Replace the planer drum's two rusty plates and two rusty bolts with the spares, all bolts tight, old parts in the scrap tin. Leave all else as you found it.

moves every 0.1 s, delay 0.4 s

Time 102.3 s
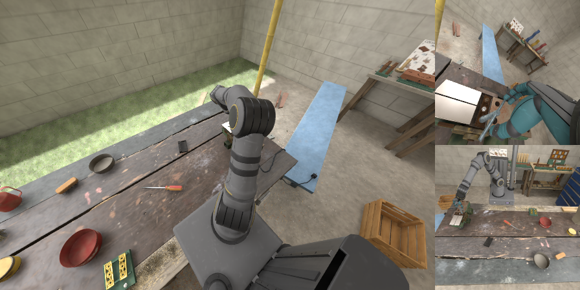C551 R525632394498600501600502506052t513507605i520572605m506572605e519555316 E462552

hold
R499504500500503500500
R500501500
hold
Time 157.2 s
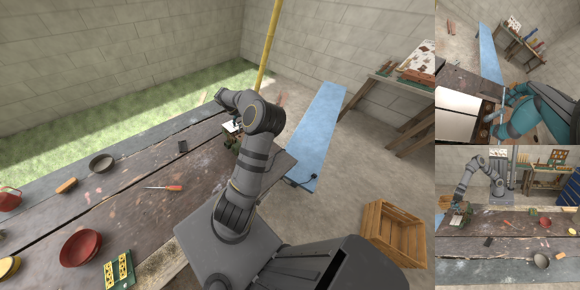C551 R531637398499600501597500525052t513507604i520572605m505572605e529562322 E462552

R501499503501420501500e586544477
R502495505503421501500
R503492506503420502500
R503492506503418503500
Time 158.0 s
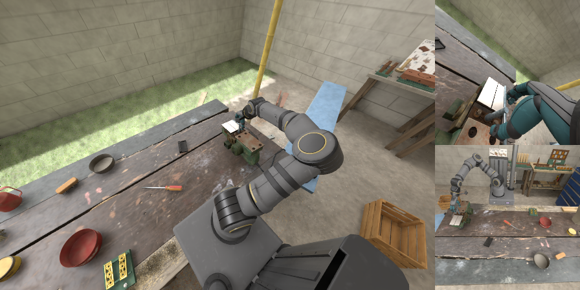C551 R530638399503600498462503592052t513507604i520572605m505572605e559569303 E462552

R498502499499491502500
R500500499499530501500
R501497499500559500500e514465455
R502494498500575501500
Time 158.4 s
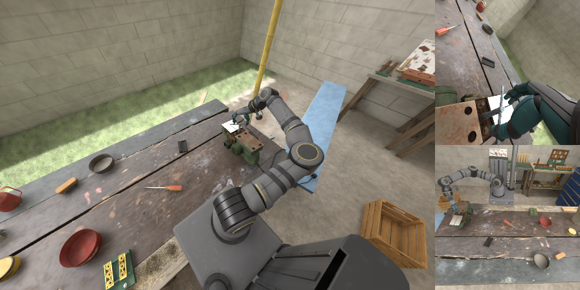C551 R530636400502600501406501535052t513507604i520572605m505572605e567594314 E462552

R500492497501582501500
R499492496501584502500
R498494496501585502500e413398486
R499495496502585501500e399417501
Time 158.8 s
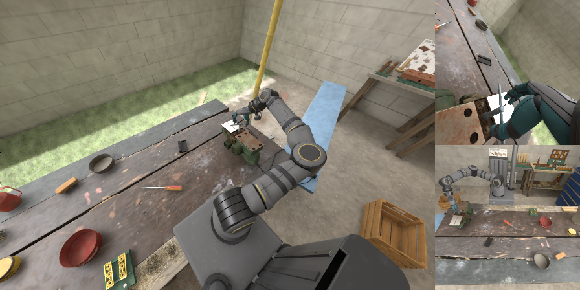C551 R531636400502600500418502557052t513507604i520572605m505572605e567592313 E462552

R500493497503585500500e408446513
R501491499504586499500e431475523
R501490500504586498500e456498535
R500493501503586498500e473515547
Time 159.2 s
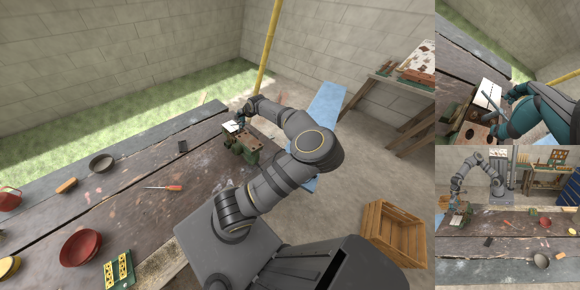C551 R530635399501600497491503600052t513507604i520572605m505572605e556566302 E462552

R498496501502586498500e481528556
R496498500500586498500e483538561
R495501499499586498500e482548562
R495503499498586498500e481556560
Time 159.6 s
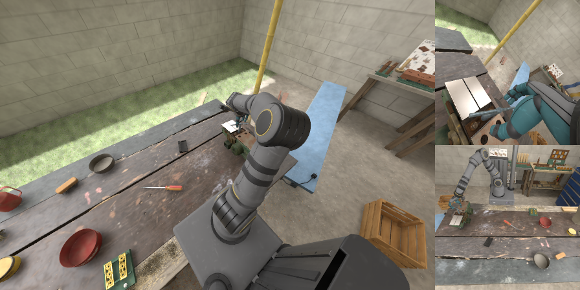C551 R531634398498600499571502570052t513507604i520572605m505572605e533553307 E462552

R495509498498570498500
R496514498498546499500
R497514498498523499500
R498510498
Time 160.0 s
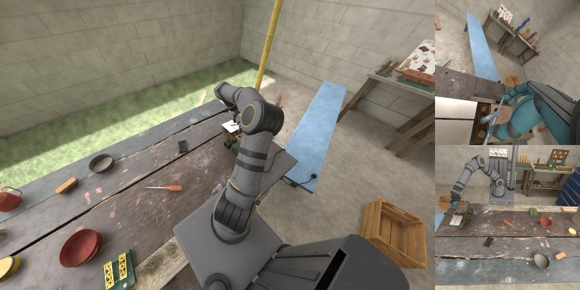C551 R530633398498600502599502489052t513507604i520572605m505572605e528562323 E462552

hold
hold
hold
hold
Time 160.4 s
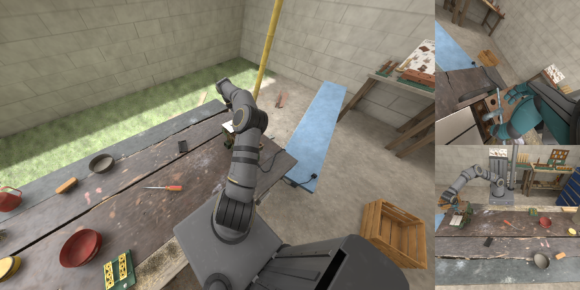C551 R530636398500600501582500442052t513507604i520572605m505572605e524575335 E462552

R501500500500476500500
R502500500500451500500e511466471
R502499500500429500500
R502498499500420500500
R501499499500416499500e516454443
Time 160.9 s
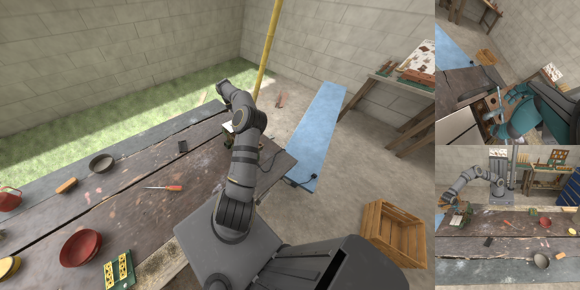C551 R529637398500600500581500441052t513507604i520572605m505572605e524576336 E462552

R501499499500415499500
R501500500500415499500
R500500500500415499500e521481451
R500501500500417500500
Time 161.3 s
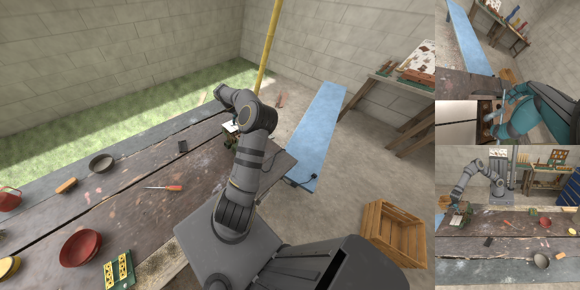C551 R530637398499600501600501495052t513507604i520572605m505572605e527565326 E462552

R500500501500419500500
R501498503501421501500e587548478
R502495505503421501500
R503493506503420502500
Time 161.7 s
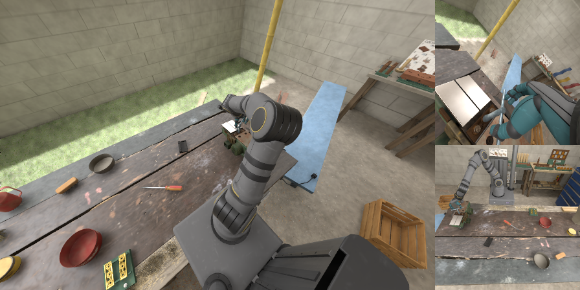C551 R531637398500600499567501574052t513507604i520572605m505572605e532554310 E462552

R504493506503418503500
R502496504501416503500
R500500502500415503500e503575553
R498502500500431503500
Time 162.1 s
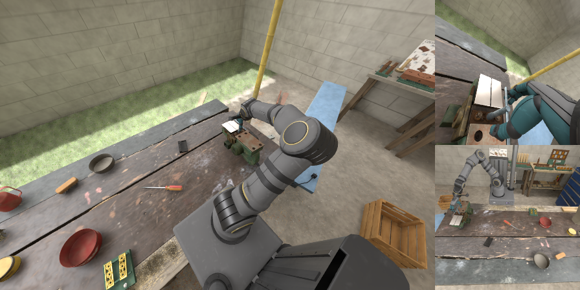C551 R530638398502600497489504599052t513507604i520572605m505572605e553563303 E462552

hold
R499502499499496502500
R500500499499533501500
R501497499500561500500e514463453
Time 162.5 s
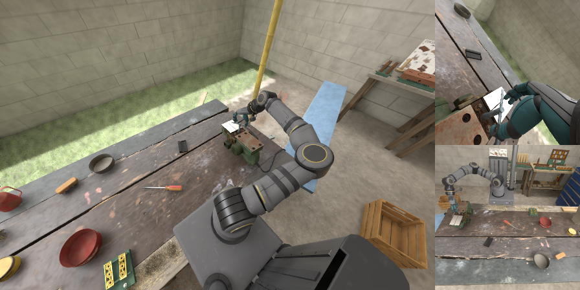C551 R531636400503600500418502557052t513507604i520572605m505572605e567590311 E462552

R501494498500576500500
R500492497501582501500
R498492496501584502500
R498494496501585502500
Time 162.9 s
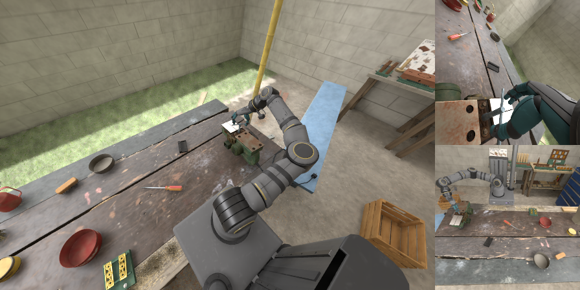C551 R530637400501600500407501536052t513507604i520572605m505572605e566595316 E462552

R499495496502585501500e398418502
R500493498503585500500e409448514
R501491499504586499500e434477524
R501491500504586498500e458500536
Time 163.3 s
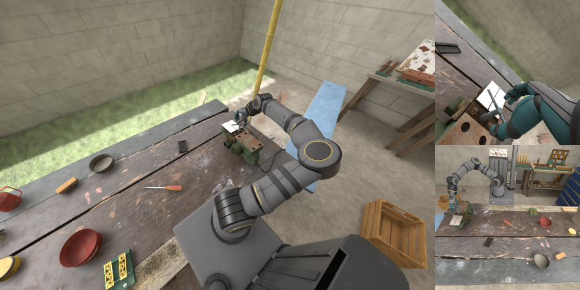C551 R531635399502600498461502592052t513507604i520572605m505572605e562574303 E462552

R500493501503587497500e474517547
R498496500501586497500e482530556
R497498500500586498500e483539561
R496501499499586498500
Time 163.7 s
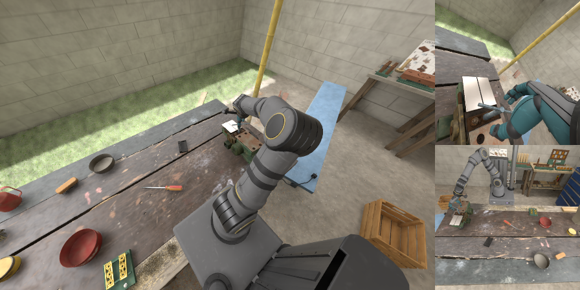C551 R530635398499600497546503589052t513507604i520572605m505572605e536554305 E462552

R495504499498585498500
R495509498498568498500
R495514498e491537530
R497513498499503499500e501508506
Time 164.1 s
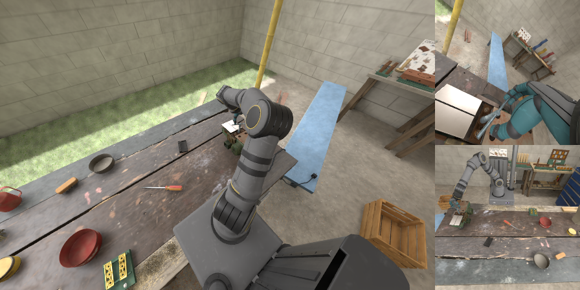C551 R531633398498600501598502520052t513507604i520572605m505572605e529559319 E462552

R500509499499466500500e510481483
R502504499500439500500e514460464
R502500499500424500500e516452451
R501499499500418499500
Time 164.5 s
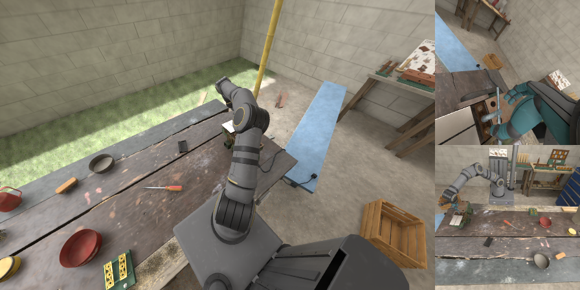C551 R530635398500600501585501447052t513507604i520572605m505572605e524573334 E462552

R501499499500415499500
R500500499500415499500e514467443
R500500499499414499500
R500501500499416499500e531491458
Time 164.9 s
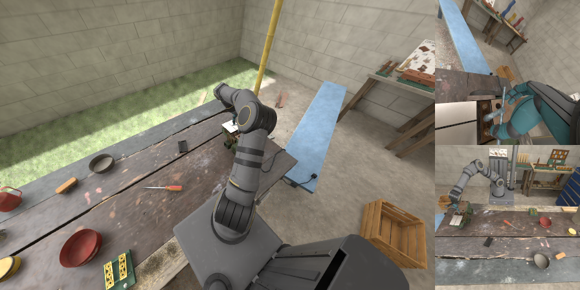C551 R530637398499600501599501488052t513507604i520572605m505572605e528566327 E462552

R500501501500418500500
R501499503501420500500e580538476
R502496505503421501500
R503493506503420502500
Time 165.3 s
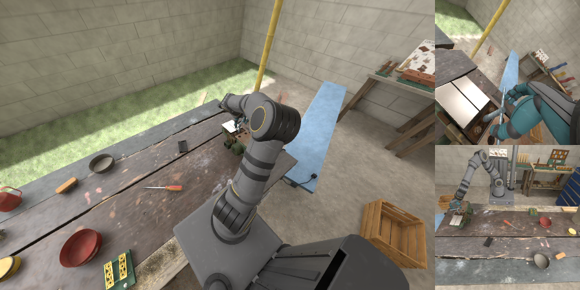C551 R531637398499600499572501569052t513507604i520572605m505572605e532555311 E462552

R503493506503419503500
R503495504502417503500
R500499503501415503500e511581549
R499501501500425503500
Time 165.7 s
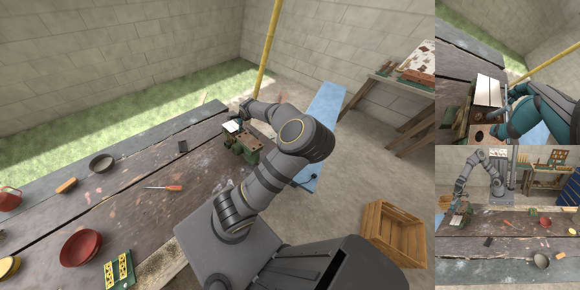C551 R530638398502600496495504600052t513507604i520572605m505572605e551561303 E462552

R497503500499448503500
hold
R498501498499488502500
hold
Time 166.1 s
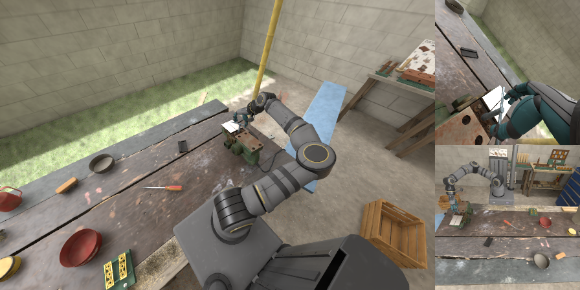C551 R531636400503600500422502563052t513507604i520572605m505572605e568589309 E462552

hold
hold
hold
R500500500500525499500
